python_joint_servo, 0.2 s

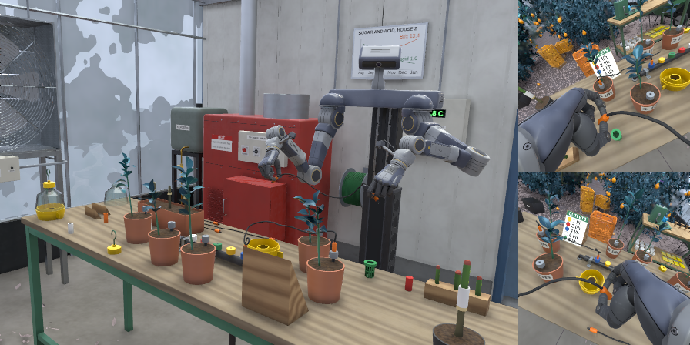R joints 12 30 1 99 26 -94 3, 540 -197 278, 0 38 -93, 100 1 0, 2, tips 17 35 106, 18 58 108, 6 46 62, -10 43 55, -23 43 51. L joints 66 65 -80 97 63 -62 32, 540 240 278, -1 -28 -96, -100 3 0, 1, tips 16 -35 105, 22 -57 108, 6 -46 63, -10 -43 55, -22 -42 51. Torso joints 762. Base. Camera 1935 826 624, -77 -61 -18, -63 78 3
right.servo_j([0.211, 0.523, 0.023, 1.725, 0.445, -1.636, 0.052])
right.gripper.move(0.002)
right.move_thumb(0.017, 0.035, 0.106)
right.move_index(0.018, 0.058, 0.108)
right.move_middle(0.006, 0.046, 0.062)
right.move_ring(-0.010, 0.043, 0.055)
right.move_little(-0.023, 0.043, 0.051)
left.servo_j([1.143, 1.142, -1.402, 1.699, 1.094, -1.080, 0.554])
left.gripper.move(0.001)
left.move_thumb(0.016, -0.035, 0.105)
left.move_index(0.022, -0.057, 0.108)
left.move_middle(0.006, -0.046, 0.063)
left.move_ring(-0.010, -0.043, 0.055)
left.move_little(-0.022, -0.042, 0.051)
torso.move(0.762)
base.move(0.000, 0.000, 0.000)

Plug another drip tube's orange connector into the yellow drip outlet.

right.servo_j([0.246, 0.593, 0.083, 1.664, 0.555, -1.684, 0.058])
right.gripper.move(0.000)
right.move_thumb(0.019, 0.045, 0.101)
right.move_index(0.020, 0.046, 0.101)
right.move_middle(0.006, 0.046, 0.061)
right.move_ring(-0.010, 0.043, 0.054)
right.move_little(-0.022, 0.042, 0.051)
left.servo_j([1.068, 1.142, -1.350, 1.692, 1.148, -1.071, 0.633])
left.gripper.move(0.000)
left.move_thumb(0.020, -0.046, 0.100)
left.move_index(0.021, -0.044, 0.100)
left.move_ring(-0.010, -0.044, 0.056)
